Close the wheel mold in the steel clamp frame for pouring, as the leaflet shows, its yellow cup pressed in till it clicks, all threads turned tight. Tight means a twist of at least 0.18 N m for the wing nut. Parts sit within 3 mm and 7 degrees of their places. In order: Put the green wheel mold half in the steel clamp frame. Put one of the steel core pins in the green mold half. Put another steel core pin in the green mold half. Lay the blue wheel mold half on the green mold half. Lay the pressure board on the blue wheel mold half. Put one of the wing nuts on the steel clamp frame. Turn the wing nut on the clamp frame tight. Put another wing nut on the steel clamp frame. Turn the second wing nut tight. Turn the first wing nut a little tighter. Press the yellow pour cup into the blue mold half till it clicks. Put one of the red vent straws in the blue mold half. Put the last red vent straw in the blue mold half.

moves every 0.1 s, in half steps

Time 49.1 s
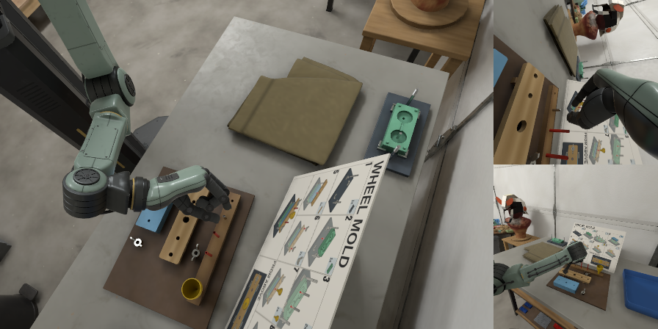C566 R467658293555574461570484570006t520538649i521574651m508552590r487549579e396646369

R500530498
R500536500498500498500
R500534500
R498528500
R498520500
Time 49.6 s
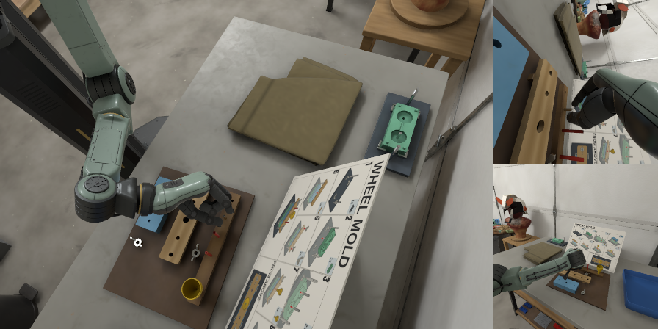C566 R467666293556573461570484570006t520538649i521574651m508552590r487549579e396647371

R500510500
hold
hold
hold
R500500500
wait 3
Rt500505500i501495500
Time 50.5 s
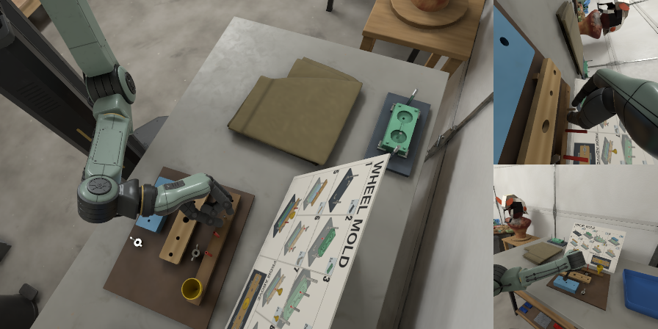C566 R467668293556573461570484570006t520538649i521574651m508552590r487549579e396647372

Rt500507500i501494500
R498500500i501493500
Rt500506499i500493499
Rt500506499i501494499
Rt500503499i500497499
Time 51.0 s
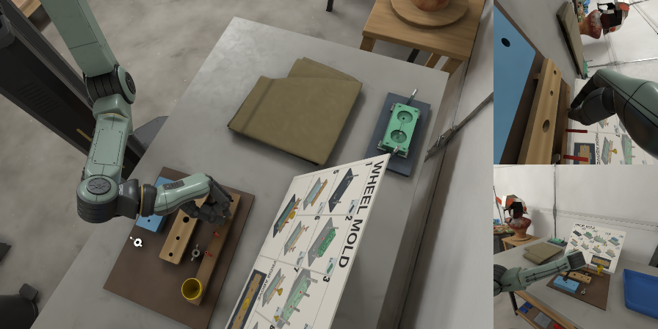C566 R467668293556573461570484570000t519545649i522567651m508552590r487549579e396647372

Rt500507498i501493498m500500497r500500498
Rt501507497m500499496r500500496
R500492500t501508498i501492498
R500478500m500500496r500500497
R507468507500500502500m500500496r500500497
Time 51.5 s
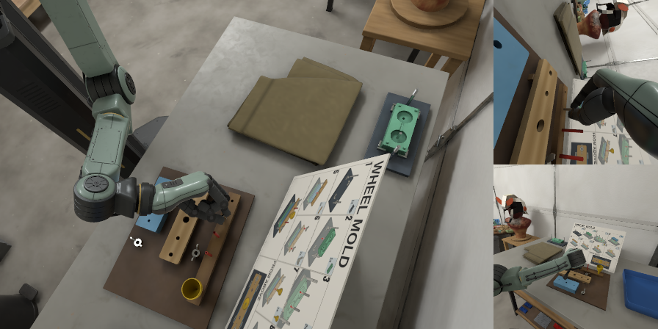C566 R467665293556573461570484570000t519546649i522566651m508552584r487549575e396647371

R517466517
R535468534501498504500m500500496r500501497
R557474555501496506500
R573478566501496506500m500501497r500501497
R580482569501496506500
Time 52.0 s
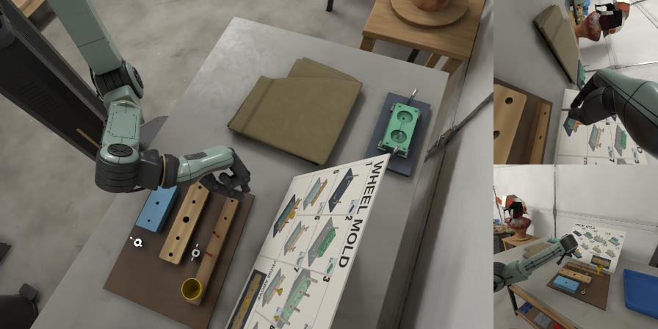C566 R481657306552576462569487571000t519546649i522566651m508552579r486550570e400648374

R584486568501494506500
R585488566501494506500
R587488563501496506500
R588490561501496506500
R590492559501496506500
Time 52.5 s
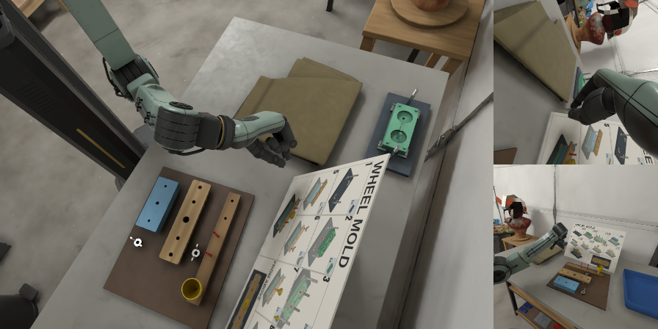C566 R506655324548580465567492574000t519546649i522566651m508553579r486550570e411647378

R592494556501494506500
R593494554501494506500
R595494552501496506500
R596496548501496506500
R600496545501496504500
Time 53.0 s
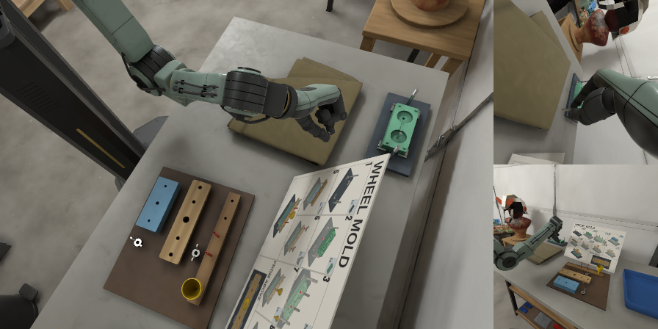C566 R532654338544584468565496576000t519546649i522566651m508553579r486550570e426641378

R599498543501496504500
R601500539501496506500
R602500536501496506500
R602502534501494506500
R597506529501496506500
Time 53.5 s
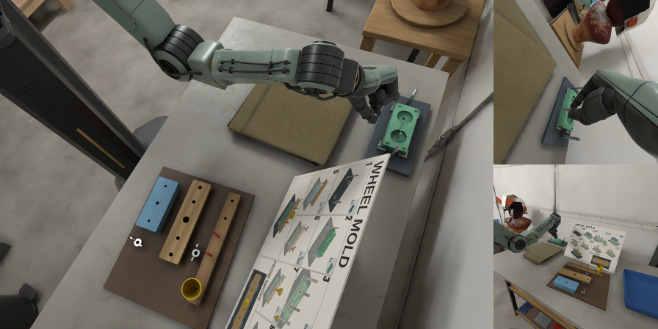C566 R560655349539587470561500579000t519546649i522566651m508553579r486550570e447628377

R587506523501496504500
R579506520500496502500
R566510514500498502500
R557514510500498502500
R546516508500498502500
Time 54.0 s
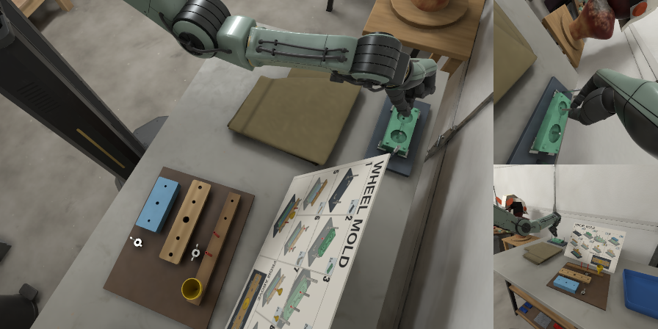C566 R579658354536589472560502580000t519546649i522566651m508553579r486550570e464610376

R529518505
R514520499
R504512497
hold
hold
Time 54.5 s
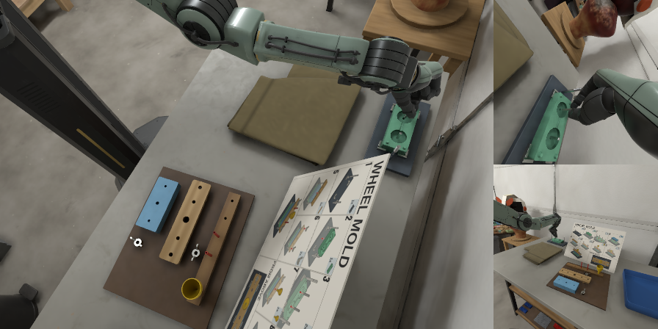C566 R582661354536589472559502580000t519546649i522566651m508553579r486550570e468603376

hold
hold
R494506499502500487500
R486510499502500477500
R488510500501500484500
R498502500
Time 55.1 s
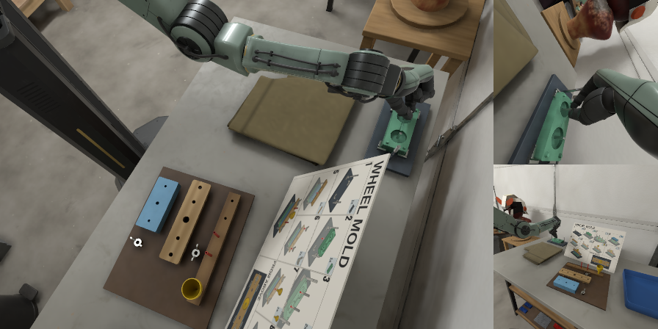C566 R581662354545585473559494580000t519546649i522566651m508553579r486550570e462613377

R504504501
hold
R502504500
R502504500
R502504500502500498500
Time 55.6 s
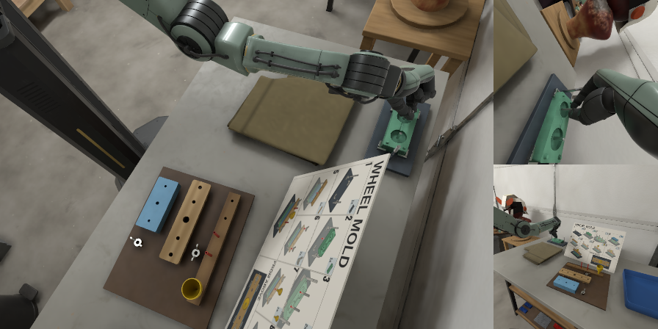C566 R582663354546585473559494580000t519546649i522566651m508553579r486550570e462612377

R502504500501500494500
R496506501499500486500
R490506502500500480500
R488504500499500474500
R487504498499500472500
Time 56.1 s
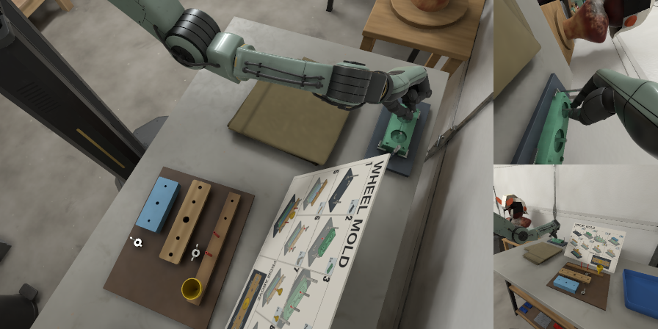C566 R581663354557577473558486580000t519546649i522566651m508553579r486550570e455621378

R487504498499500474500
R490504500500500478500
R494502499499500486500
hold
R500500500
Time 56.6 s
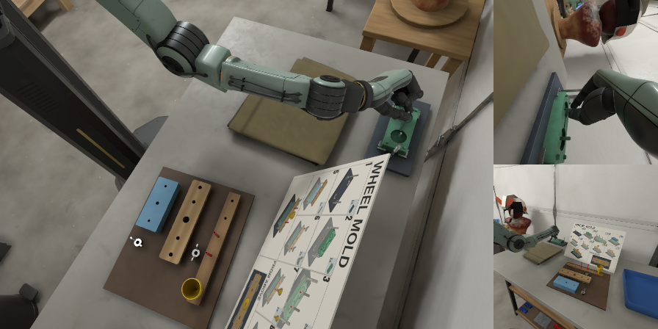C566 R579664354569567472555477580000t519546649i522566651m508553579r486550570e448628380

hold
hold
R500506500
R498510500
R498508500
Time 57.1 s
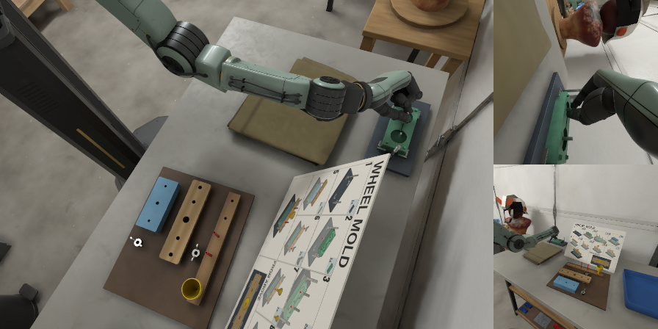C566 R579665354569567472555477580000t519546649i522566651m508553579r486550570e448628380

R500502500
hold
hold
hold
R500498500t501504499i501496499
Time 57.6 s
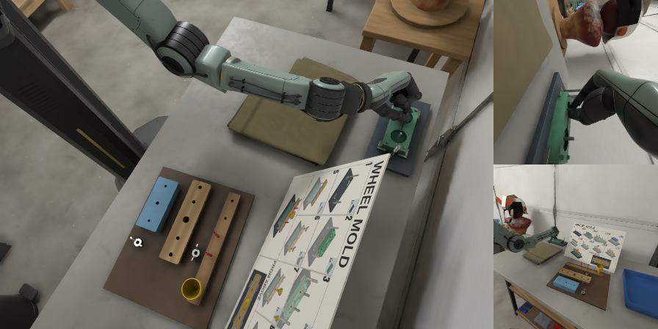C566 R579665354569567472555477580000t519546649i522566651m508553579r486550570e448628380

Rt501500500i500499500
R500498500t500499500i500501500
hold
Rt500499500i500501500
Ri500501500
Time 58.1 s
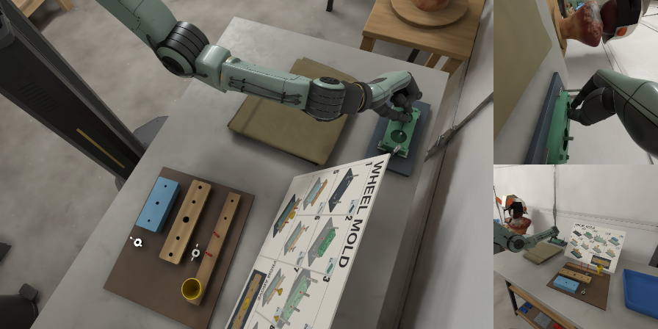C566 R579665354569567472555477580000t519544649i522568651m508553579r486550570e448628380

Rt500495499i499505499m500500501r500500501
Rt500491499i499507499m500499505r500499505
Rt500491499m500500506r500499507
Rt501492500i500503500m500501505r500499507
Rt501493501m500501504
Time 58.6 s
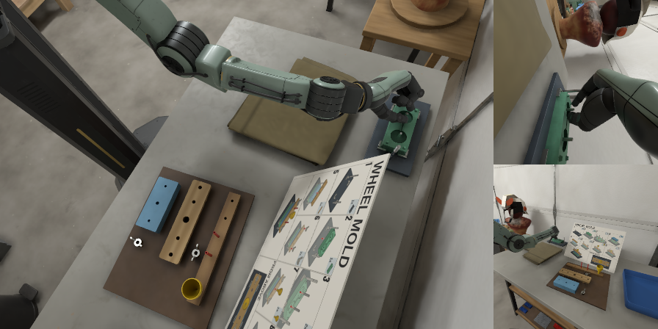C566 R579665354569567472555477581006t519539647i521575650m508553585r487548578e448628380

Rr500500503
Rt501494502m500500503
Rt501494502
Ri500499500m500500502
Rt501493502
hold
R498496498t501488502i499505500
R498482498t502483502i499508500
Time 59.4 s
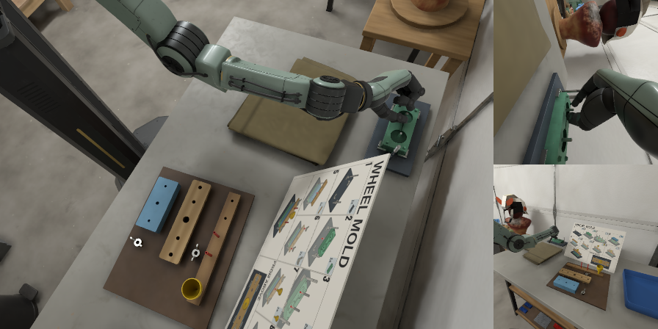C566 R579664354569567472555477581010t519535649i521575650m508553589r487549580e448628380

R495472497t502481500i499511499
R487468494502504502500t500490499i499511500
R468472490503508504500i499511500
R440480483503514504500t498497499i499511500
R418488474505520505500t499494500i500511500
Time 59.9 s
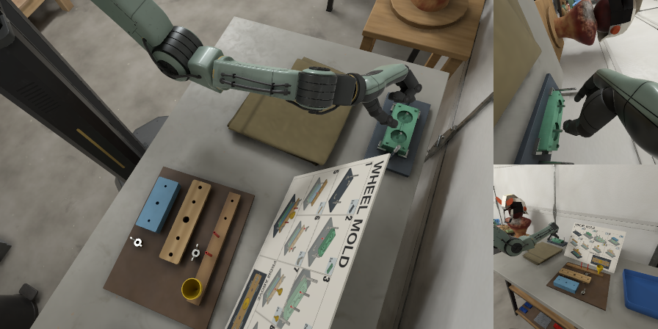C566 R571657351566569469560477576036t520518649i519592650m508553589r487549580e442634382

R407492470505522507500
R407494468505524507500i500504500
R407496468505524507500
R404496467505524507500
R402498467505524507500
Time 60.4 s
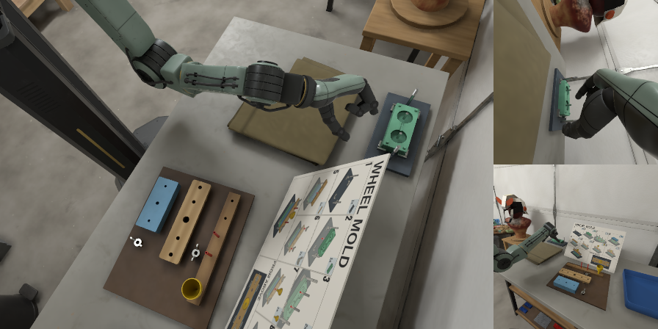C566 R545655343554574460577477560045t520512649i519600650m508553589r487549580e424645387

R404500467505522507500
R404500467505522507500
R404500467506524509500
R404502467506524509500
R404502467505524507500
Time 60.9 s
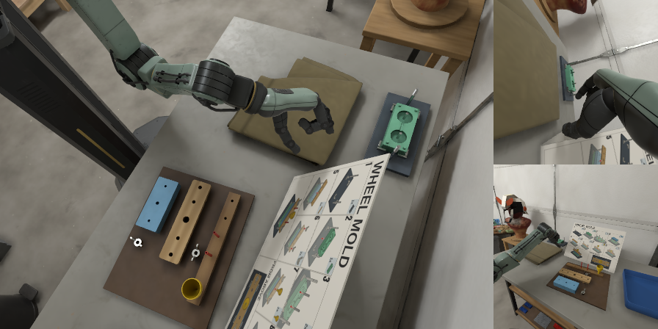C566 R517655333540580454589479541045t520512649i519600650m508553589r487549580e409651392

R404502467506524509500
R404502467506524509500
R404502467504524509500
R406504466504524509500
R406504464506524509500
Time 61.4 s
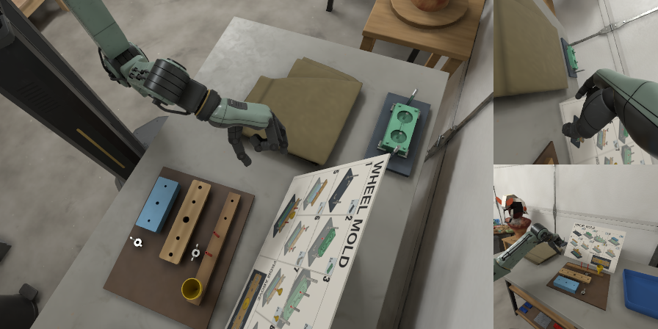C566 R490655324524584451597484519045t520512649i519600650m508553589r487549580e398654397

R404504465505524507500
R404504465505524507500
R404506465506524509500
R404506465506524509500
R404506465506524509500
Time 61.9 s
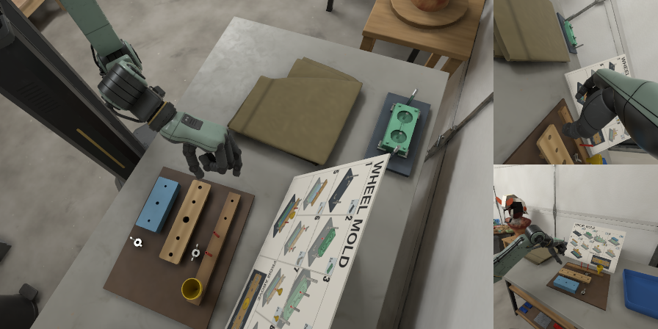C566 R463657315508588453599489496045t520512649i519600650m508553589r487549580e392655400

R406506464506524509500
R406506464506522509500
R406508466506522509500
R413510467504522509500
R426510471503520508500
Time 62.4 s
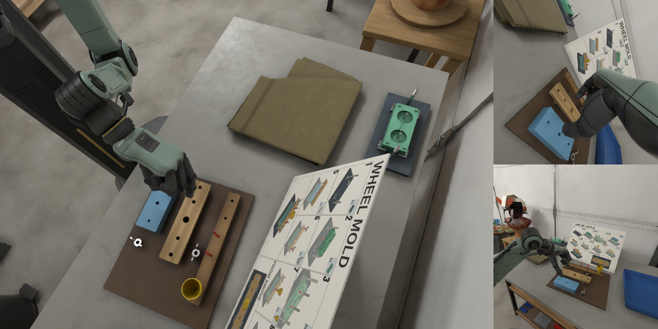C566 R437659306493590457597496475045t520512649i519600650m508553589r487549580e389655401

R443510478503514506500
R461512485503510506500
R476510492
R491504496500504502500
hold
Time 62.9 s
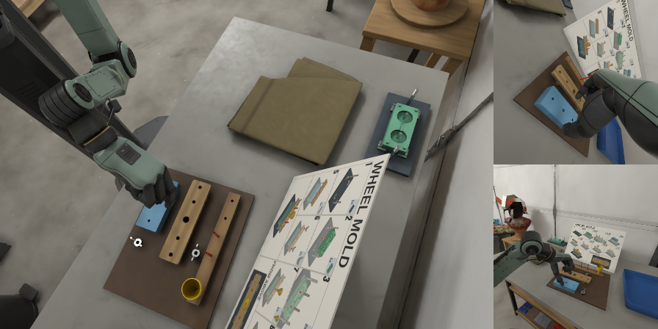C566 R427661302486591460594500467045t520512649i519600650m508553589r487549580e388655400

hold
hold
hold
R500514500
R498528500
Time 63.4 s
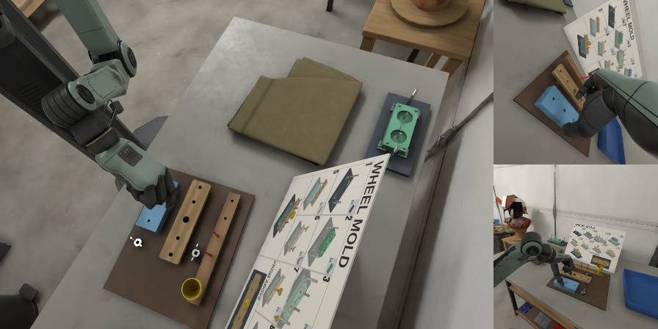C566 R427663302486591460594500466045t520512649i519600650m508553589r487549580e388655401

R498534502500498500500
R500534500
R500528500
R500520502
R500510500498500500500
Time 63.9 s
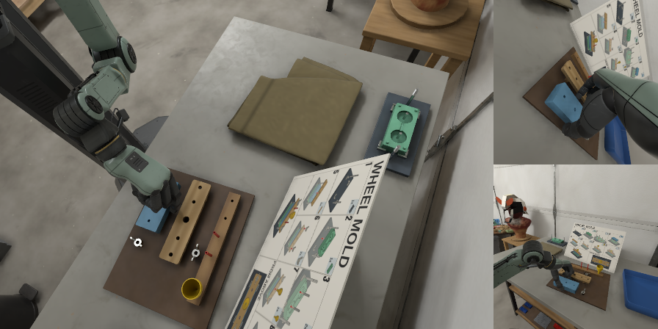C566 R427670302486591460594500467045t520512649i519600650m508553589r487549580e387655405

hold
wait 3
Rt500504500i500497500
Rt500506500i500495500
Ri500495500
Rt500504500i500495500
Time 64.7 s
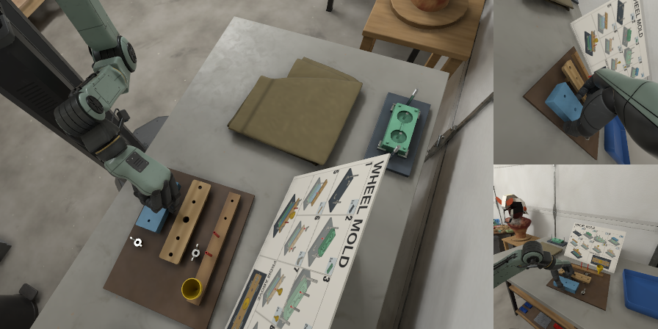C566 R427671302486590460594500467037t520518649i519595650m508553589r487549580e387655406

Rt500504500i500495500
Rt500504500i500495500
Rt500499500i500499500
Rt501508499i501491499m500499499r500500499
Rt501518497i502482497m500500496r500500496
Rt502526495i504475495m500500496
R503490504m500500496r500500496
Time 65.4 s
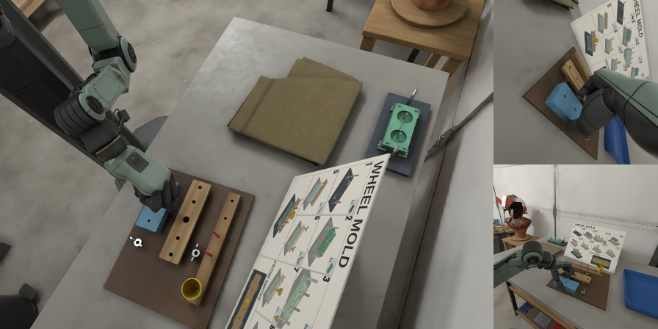C566 R427671302486590460594500467032t520521649i520590650m508553586r487549576e387655406

R507472505t502527495i504474494m500500496r500500497
R525458514m500500496r500500497
R552450531500502500500i502474494m500500496r500501497
R575450543
R586456547t502526494m500500496r500501497
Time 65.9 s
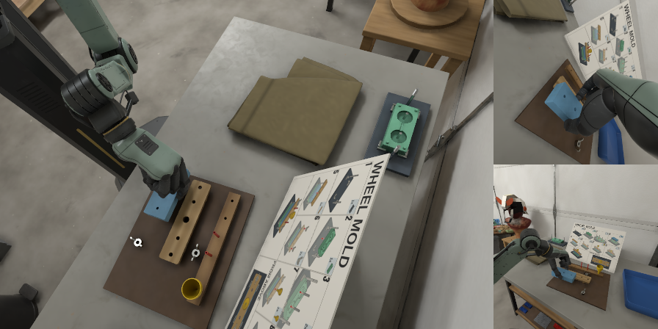C566 R437660308485590460594500466031t520521649i520590650m508553580r487550572e389655403

R590462549502502500500
R594466548m500501497r500501497
R596468546
R595470544500502500500
R597472543
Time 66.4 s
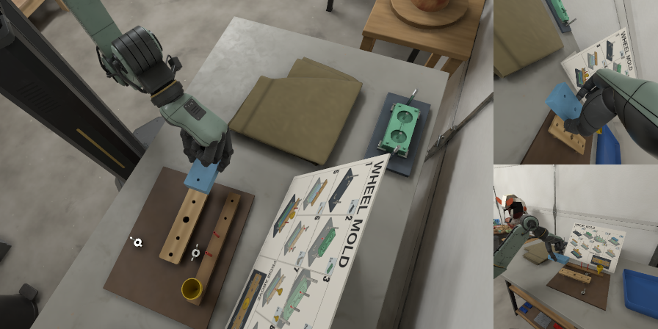C566 R463651321484590460593501464032t520521649i520590650m508554576r486551568e398654397

R599474541
R601476539502500498500
R601476539
R602478536500502498500
R604480534
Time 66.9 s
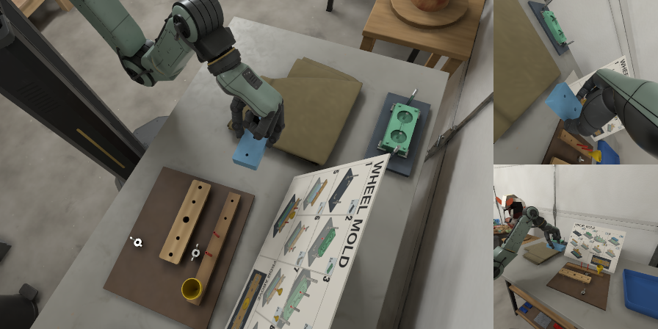C566 R491644332483590461593501462032t520521649i520590650m508554576r486551568e417649393

R603482532
R603484530500500498500
R605486528
R607488527500502498500
R606490525
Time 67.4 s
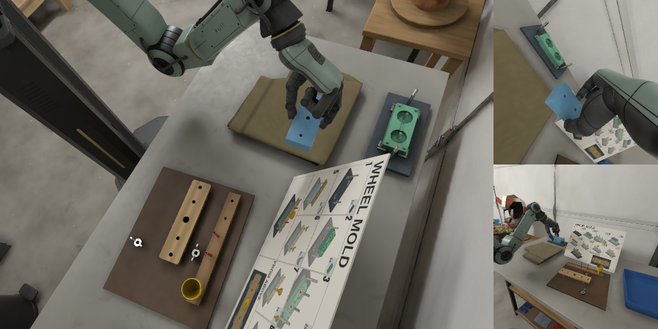C566 R520641340482590461592501461032t520521649i520590650m508554576r486551568e437639392

R608492521
R607496519
R607500517500500498500
R604504514499502496500
R597510511
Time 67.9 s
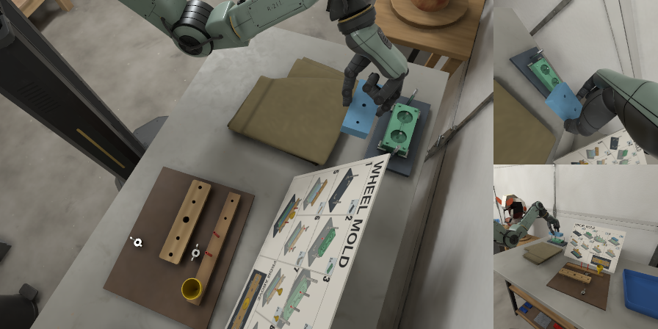C566 R550640345481590461591501459032t520521649i520590650m508554576r486551568e457625394

R587514509
R574518507502500498500
R564522505
R559526501499500496500
R551536501
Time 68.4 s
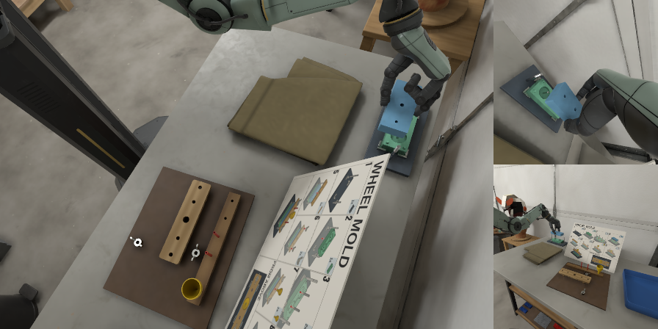C566 R571646347481590461591501458032t520521649i520590650m508554576r486551568e470609394

R541544501
R528546499
R514538497
R504526497
hold
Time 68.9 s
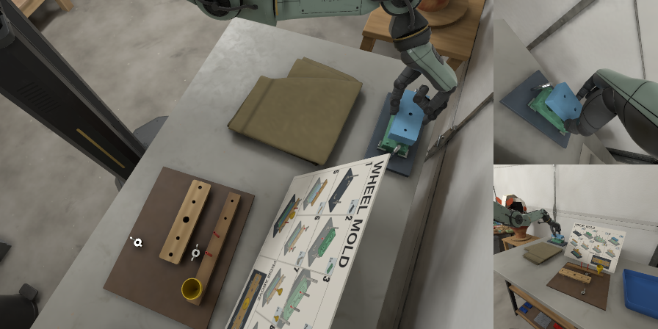C566 R578656348482590461591500458032t520521649i520590650m508554576r486551568e474602394

R497502496
hold
hold
hold
R498510500
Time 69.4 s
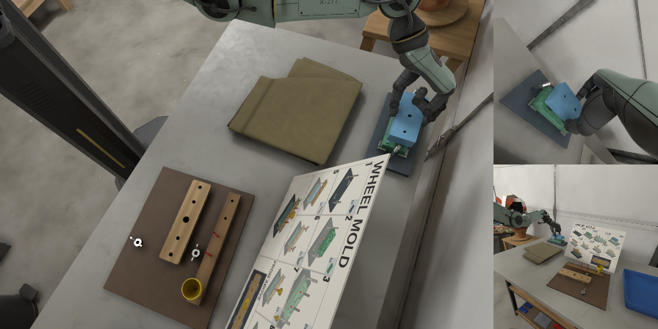C566 R578657347482590461591500458032t520521649i520590650m508554576r486551568e474603394

R498520500
R498520500
R500512500
R500514502500502500500
R500514502
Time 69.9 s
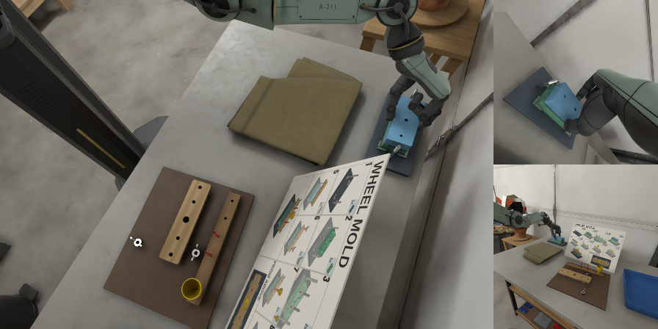C566 R577662347482590461591500458032t520521649i520590650m508554576r486551568e474602394

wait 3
R498502500t500513498i502486498
Rt500499500i500499500
Ri500501500
hold
Rt500499500i500500499
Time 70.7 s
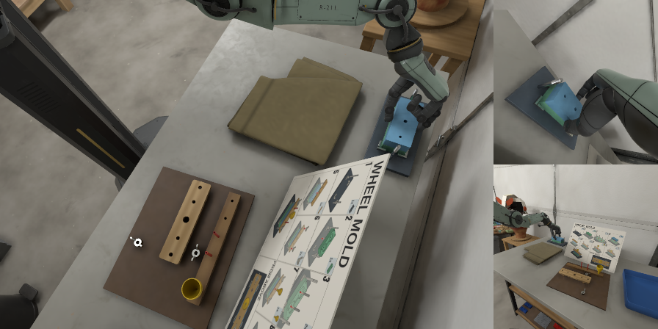C566 R577663348482590461591500457035t520519649i519593650m508554576r486551568e474602394

Ri500501500
Rt500495500i500504500m500500501r500500501
R500500500t500493500i500508500m500499506r500498505
Ri500506500m500500507r500497507
Ri500503500m500500507r500498508
Rt500499500m500500507r500500506
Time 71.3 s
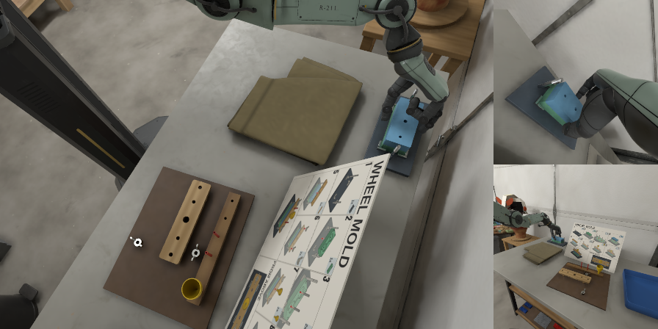C566 R577663347482590461590500457045t520512649i519600650m508553584r487548576e474602394

Rm500499506
R500496500t500503500i500498500r500500503
R500484500i500497500r500500501
R498470500t500511499i501489499m500500498r500500499
R486460499t500501500i500498500m500500501r500500501
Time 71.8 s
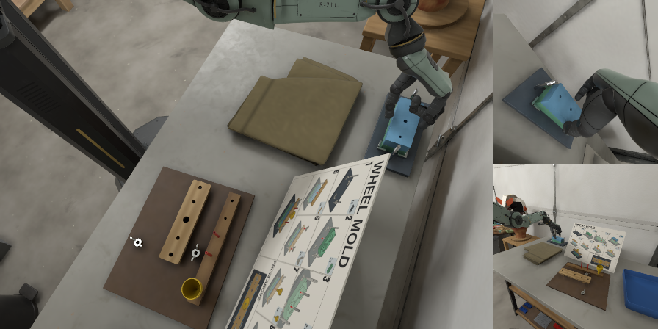C566 R577659347482590461591500458035t520519648i520593649m508552588r487548579e474603394

R473460497r500500501
R458470493
R446480492500498502500
R439488491
R431490488
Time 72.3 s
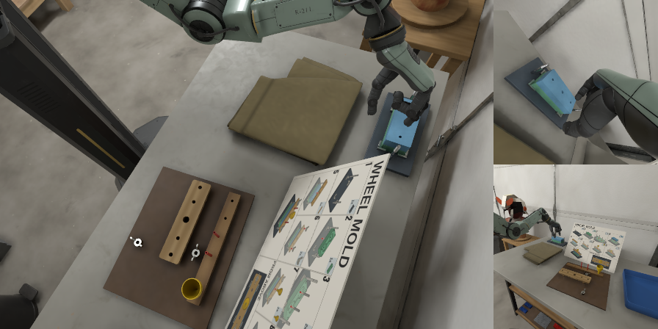C566 R563652346483591461591500459040t520516649i519596650m508552590r487548580e464617394

R420492484500500502500
R411494480
R402496477500498502500
R395498472
R395502470
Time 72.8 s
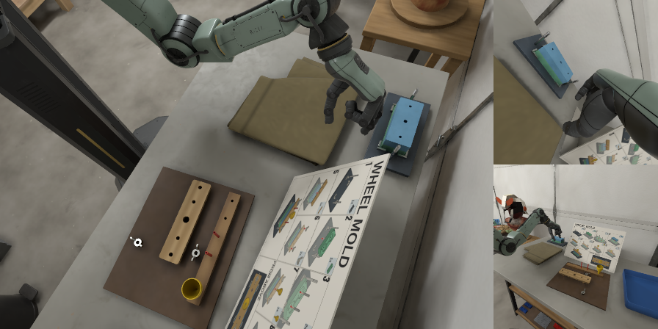C566 R537650339484591461592499460040t520515649i519596650m508552590r487548580e446634393

R397504468500500502500
R396504466500498502500
R396504462
R397506460501500504500
R399506457501498504500
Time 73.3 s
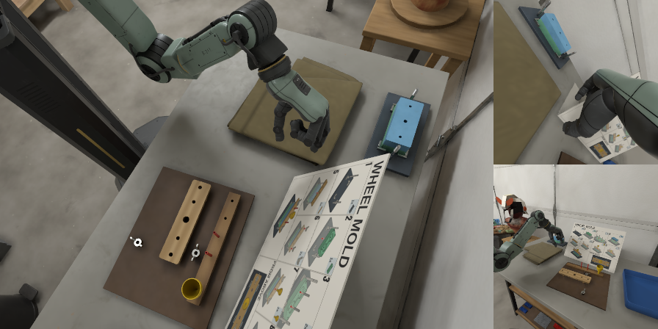C566 R509651330485591461593499462040t520516649i519596650m508552590r487548580e426645391

R400508455
R402508455500500502500
R402508453
R404510451500498500500
R405510448
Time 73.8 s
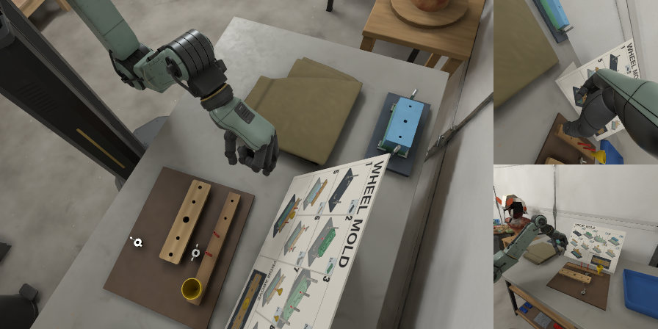C566 R482654317486591460593499464040t520516649i519596650m508552590r487548580e409651391

R407510446500498502500
R408512444
R410514441
R412516441498500502500
R419516444498498502500
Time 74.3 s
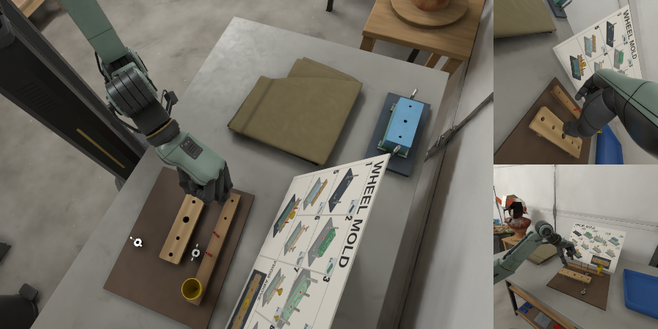C566 R457658301486591460594500466040t520515649i519596650m508552590r487548580e399652390

R430514450
R443514457500500500500
R462514470
R479512484
R491506494
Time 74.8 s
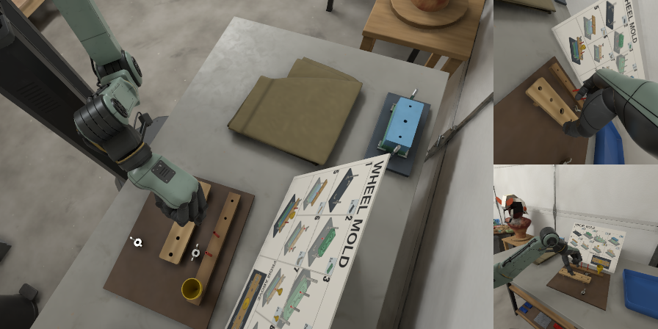C566 R445661292486591460594500466040t520516649i519596650m508552590r487548580e395652388

R498502498
hold
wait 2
R500514500
R500528500500498500500
R498534500
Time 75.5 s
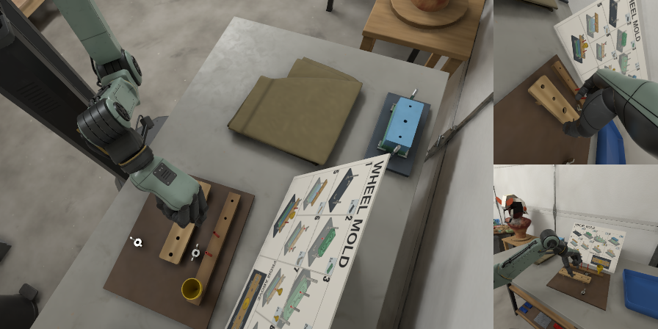C566 R445664292486591460594500467040t520516649i519596650m508552590r487548580e394653389

R498534500
R498528500
R500520500
hold
hold
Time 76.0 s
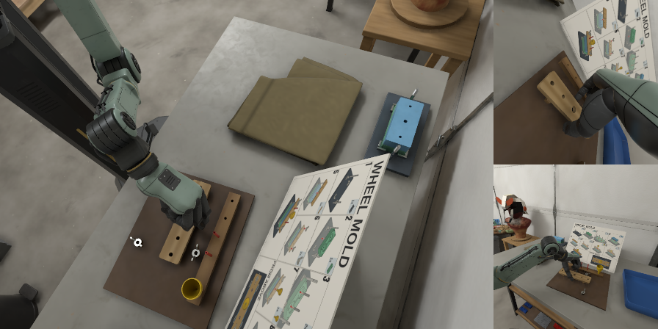C566 R445671292486591460594500467040t520516649i519596650m508552590r487548580e393653392

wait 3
Rt500504500i500497500
Rt500505500i500495500
Rt500505500i500495500
Rt500504500i500495500
Rt500504500i500495500
